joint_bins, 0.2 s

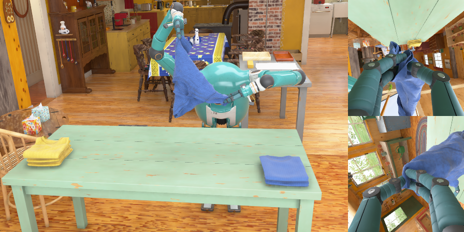R joints 161 66 -55 73 80 -102 -137, 554 -201 1374, 82 15 -55, -57 10 -82, 0, tips 0 -5 142, 12 7 144, -12 6 144. L joints 124 73 -76 89 -29 49 23, 589 35 1043, 9 -90 -43, 98 1 19, 0, tips 0 5 141, 12 -6 144, -12 -6 144. Torso joints 326. Base. Camera 2433 52 1661, -92 -15 -35, -14 99 -4

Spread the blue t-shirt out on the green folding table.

117 138 134 132 140 129 128 0 128 128 128 128 128 128 128 128 128 141 142 125 134 115 133 140 0 128 127 128 128 128 128 128 128 128 128 128 128 128
